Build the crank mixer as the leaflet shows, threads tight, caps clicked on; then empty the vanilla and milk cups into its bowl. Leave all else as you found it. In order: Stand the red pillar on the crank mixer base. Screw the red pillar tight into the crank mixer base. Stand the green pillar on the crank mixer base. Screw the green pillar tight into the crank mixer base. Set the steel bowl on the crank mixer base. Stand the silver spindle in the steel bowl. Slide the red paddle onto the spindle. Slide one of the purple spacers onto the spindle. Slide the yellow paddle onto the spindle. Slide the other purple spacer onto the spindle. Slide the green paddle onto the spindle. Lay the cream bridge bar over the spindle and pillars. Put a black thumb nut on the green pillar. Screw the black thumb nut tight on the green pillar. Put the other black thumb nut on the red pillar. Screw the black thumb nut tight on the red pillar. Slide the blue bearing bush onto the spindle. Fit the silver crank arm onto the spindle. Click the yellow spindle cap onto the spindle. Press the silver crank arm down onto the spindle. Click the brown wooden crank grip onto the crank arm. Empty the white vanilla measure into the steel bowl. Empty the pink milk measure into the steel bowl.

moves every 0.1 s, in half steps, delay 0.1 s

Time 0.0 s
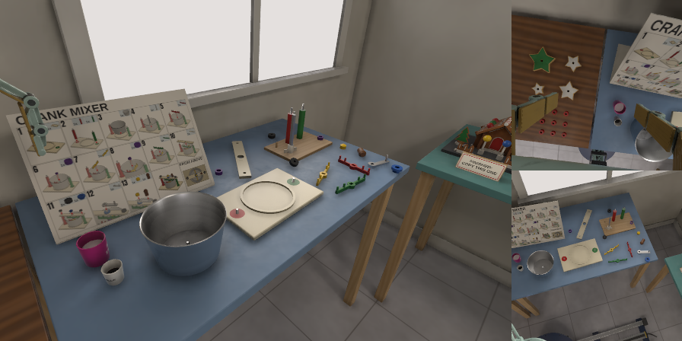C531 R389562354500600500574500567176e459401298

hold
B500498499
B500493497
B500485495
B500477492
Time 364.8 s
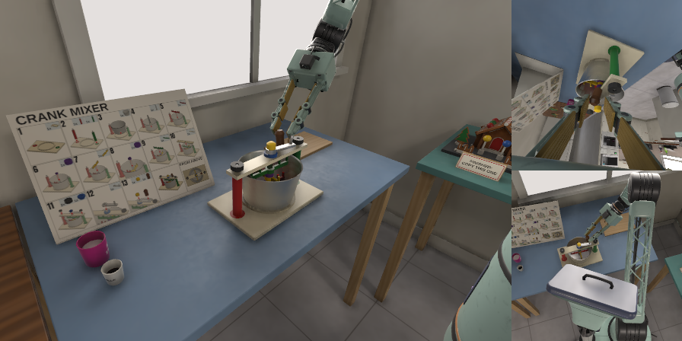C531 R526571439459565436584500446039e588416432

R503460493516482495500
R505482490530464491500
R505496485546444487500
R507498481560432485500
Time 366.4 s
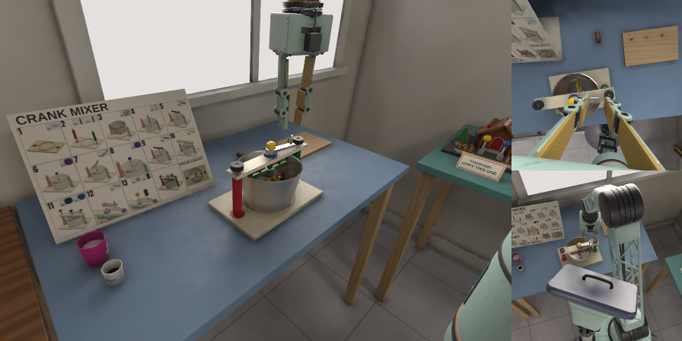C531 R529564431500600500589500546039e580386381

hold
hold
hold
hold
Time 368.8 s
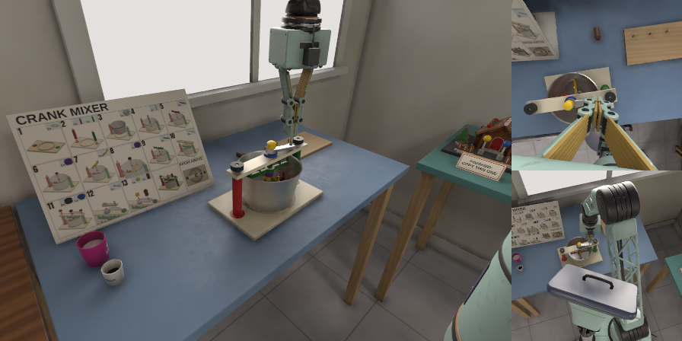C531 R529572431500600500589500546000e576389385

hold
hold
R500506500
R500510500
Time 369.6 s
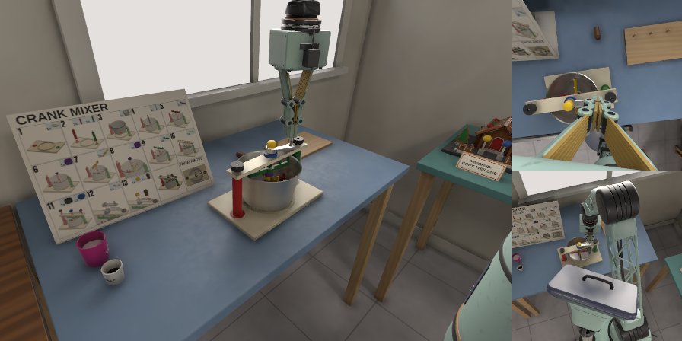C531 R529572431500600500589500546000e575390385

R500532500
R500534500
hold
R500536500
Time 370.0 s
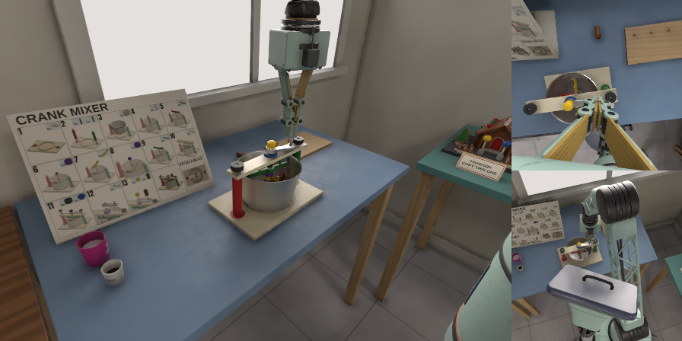C531 R529572431501600499589500546000e575390386

hold
hold
hold
hold
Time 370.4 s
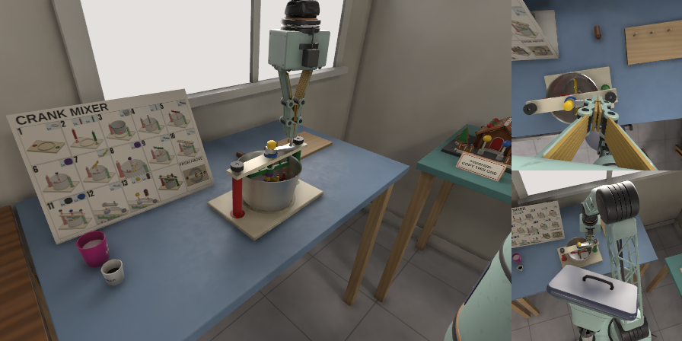C531 R529572431501600499589500546000e575390386

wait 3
R500536500
hold
hold
R500528500
R500520500
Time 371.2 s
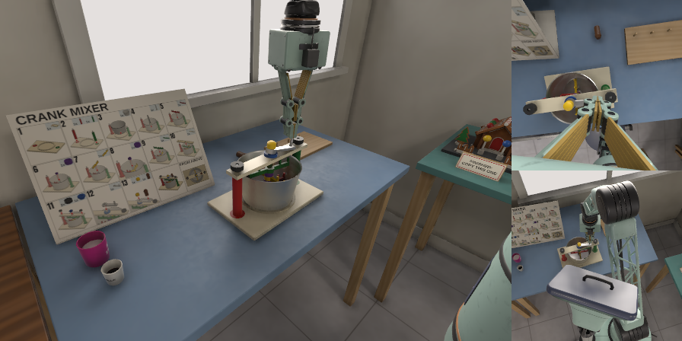C531 R529572431501600499589500546000e575390386

R500504500
R500486500
R498462501
R497444502500500500540
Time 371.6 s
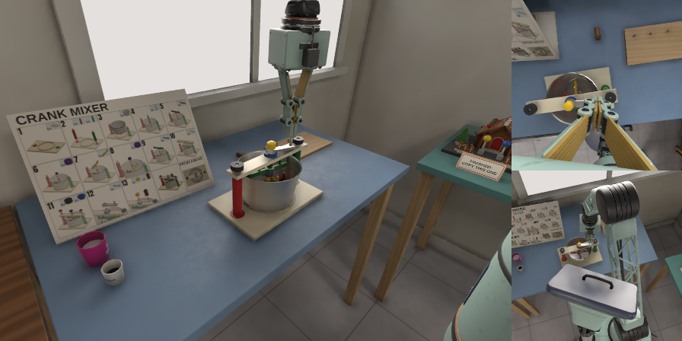C531 R529571431500600500589500546000e576389384

R493444507500500500540
R492454510500500500540
R492468510499500498540
R494482506499500498540
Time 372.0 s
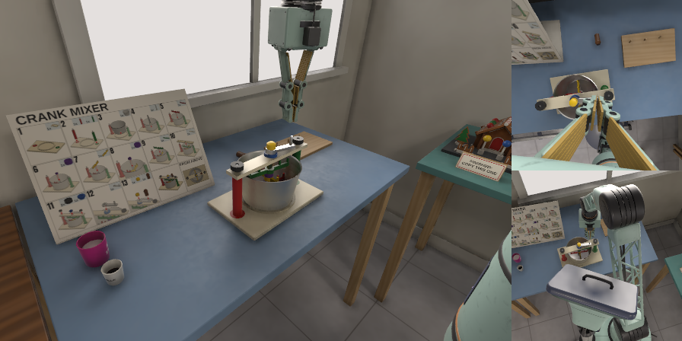C531 R528559433500600501589500546016e582384379

R496494505500500500537
hold
hold
hold
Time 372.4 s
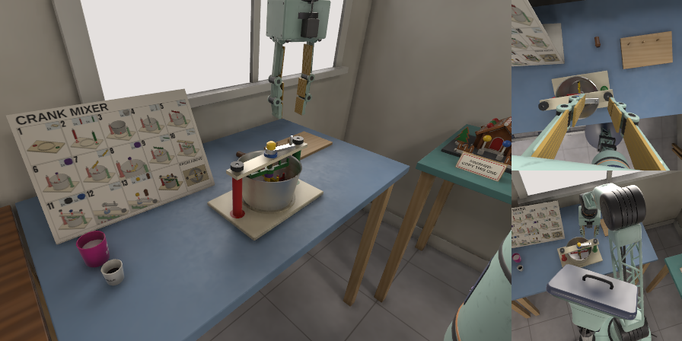C531 R527557434500600500589500546060e582384379

hold
hold
R486508519501498502500
R472516542504496502496
R454530570510492508500
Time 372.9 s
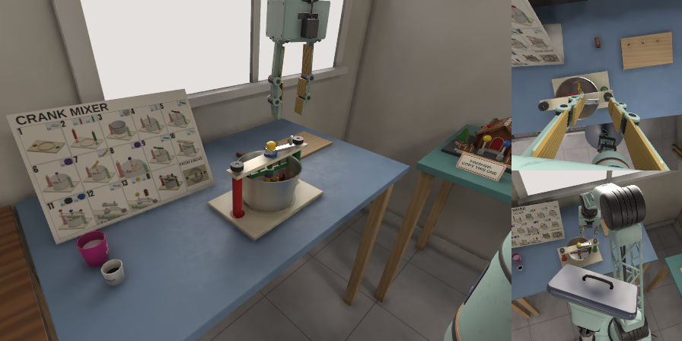C531 R525558436499600501588500547061e580386381

R445538585518488513500
R439548594522486516500
R436556596525484517500
R441564593526484519500
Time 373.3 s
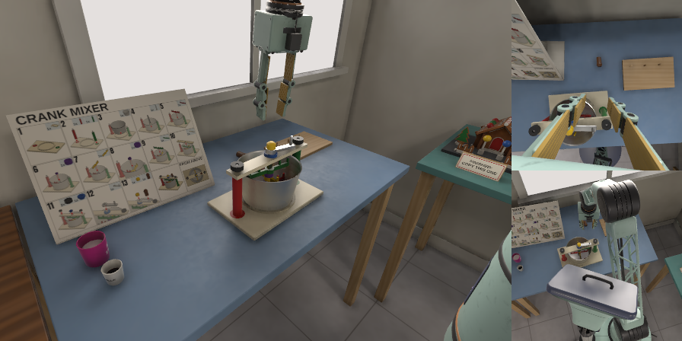C531 R513567454491599511584501554057e572394392

R444572586526484519500
R450584577526484519500
R455590567526484519500
R469588548522486516500
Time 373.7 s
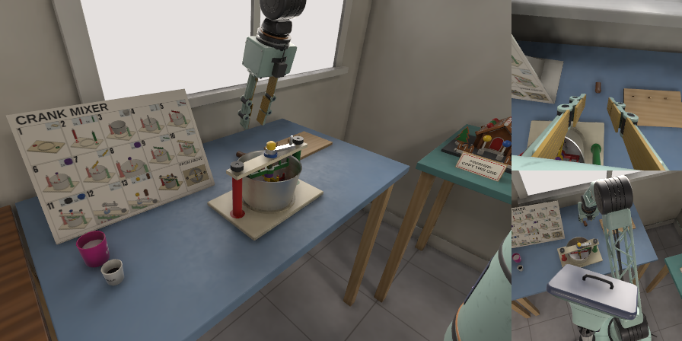C531 R502584472479595525576501565057e563407405

R483578530517488515500
R496558517512492511500
R500542507
R500524500
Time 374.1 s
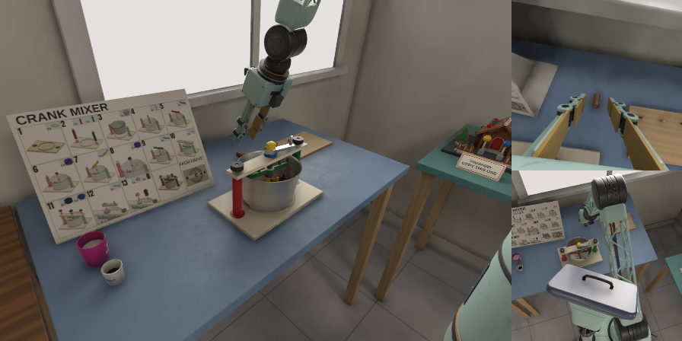C531 R498599478469590532572500570057e558417414

R500514500
hold
hold
hold
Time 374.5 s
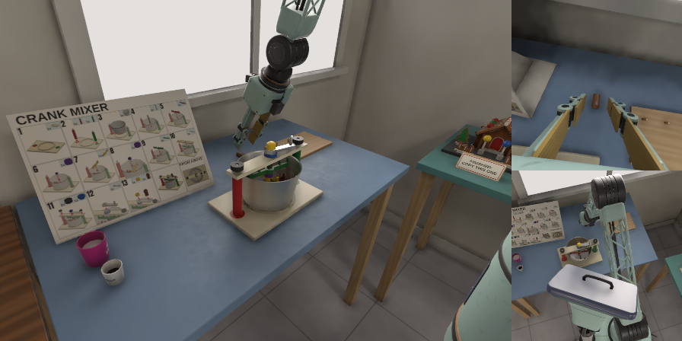C531 R498602477469589532571500570057e557418414

R500524500
R499546498
R500560500
R502550499
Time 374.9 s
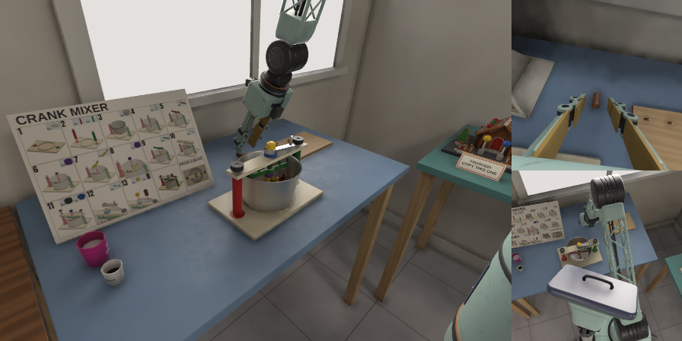C531 R498608477469590532572500570057e553424418

R502534499501500502500
R500520500
hold
R500504500
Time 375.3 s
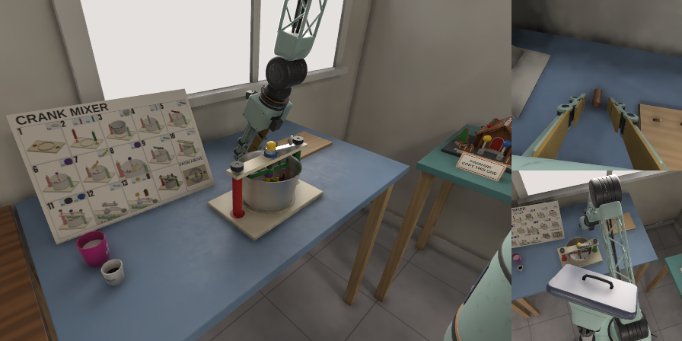C531 R499614477468589533571500570057e551428421

hold
R500500500500500500460
hold
R500500500
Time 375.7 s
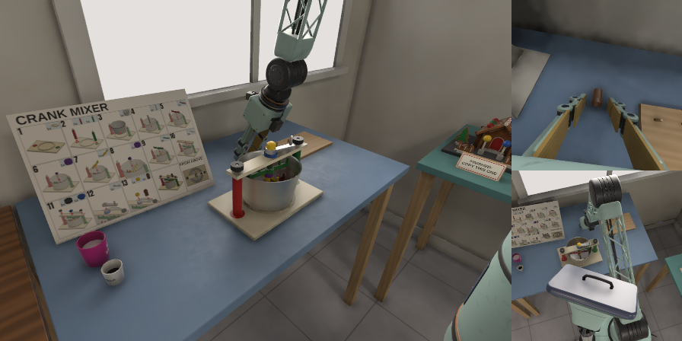C531 R498615477468589532571500570055e551428421

hold
hold
hold
hold
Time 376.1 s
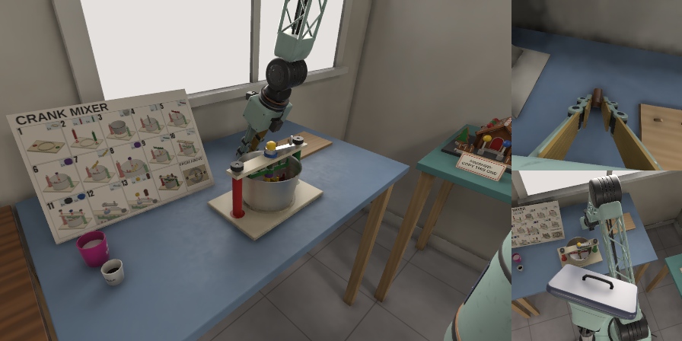C531 R498615477468589532571500570025e551428421

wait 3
R500478500
R500458500
R502452496493506497500
R502462496488512496500
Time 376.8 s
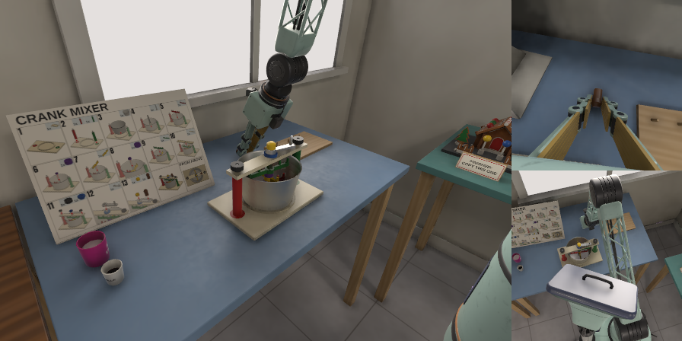C531 R499610477468589533571500570025e553425419

R504466495487516494500
R507464496488516493500
R504466495487516494500
R510462489480522494500
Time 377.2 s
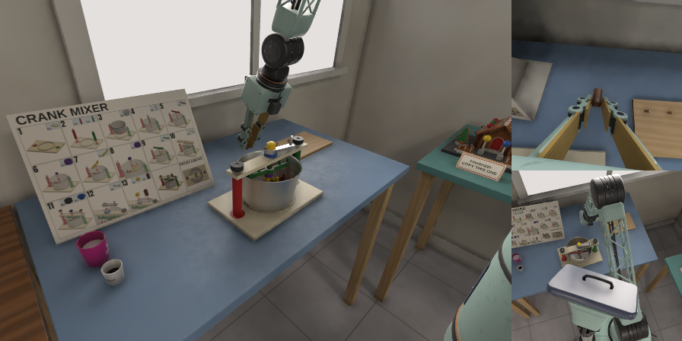C531 R499602476474592528578503562025e556418414

R516448480465536494500
R521436470454548491500
R526432462449554487500
R534434457449558483500
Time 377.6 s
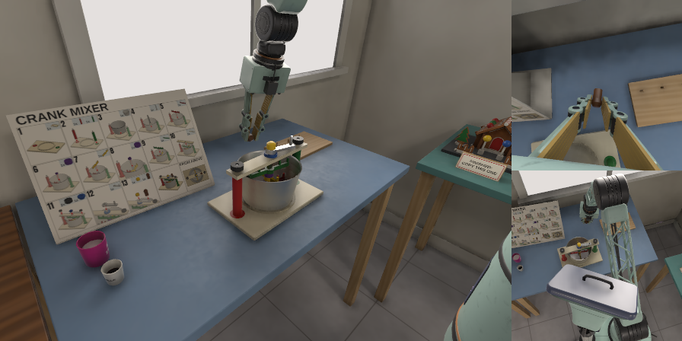C531 R503592472484598512592511538025e561412411

R542438451444560486500
R544442446440560496500
R548444441437560505500
R549446440437558512500
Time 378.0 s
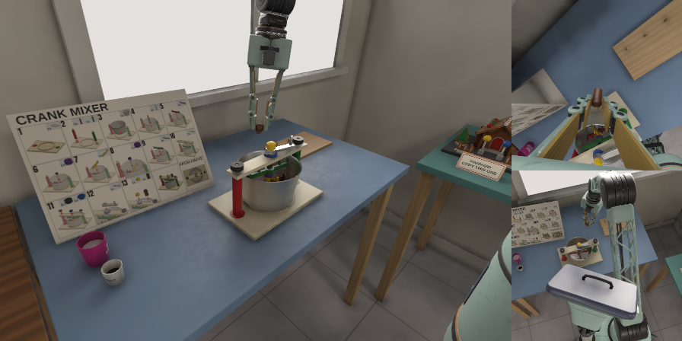C531 R512576460488596476599508486025e572409416

R551452439436556519500
R552456436437556524500
R552462433438554530500
R553466435443552534500
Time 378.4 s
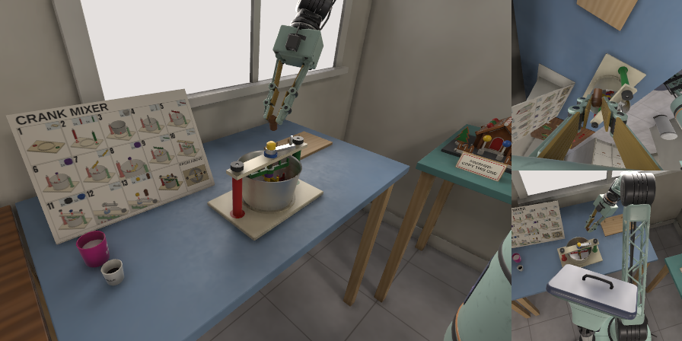C531 R522566446460577450582506443025e591408425

R550476442452544533500
R546484446463532528500
R533500460478516517500
R522512474488506508500
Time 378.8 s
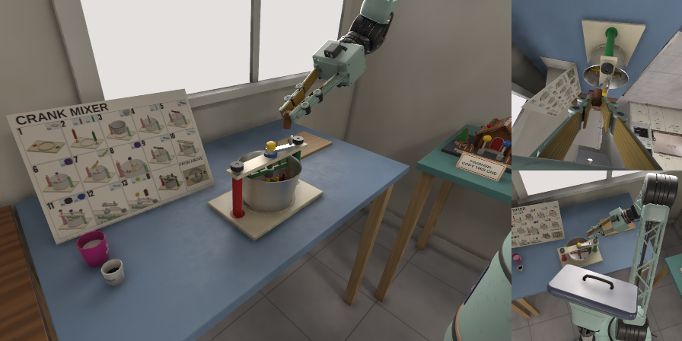C531 R532561434430549449560503420025e605411434

R510518486
R504514495
R502508499
hold
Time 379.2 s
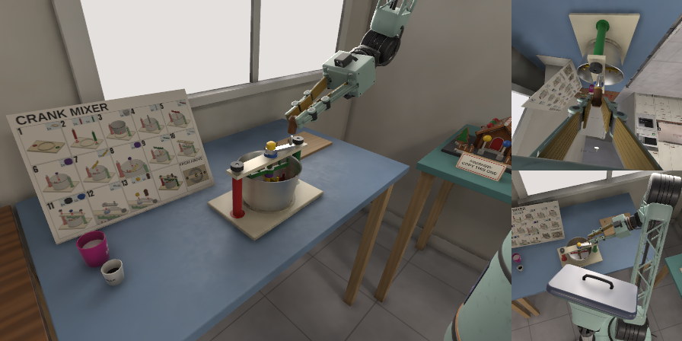C531 R533563432428546448559501420025e605414437

hold
hold
R500502500
R500506500502500496500
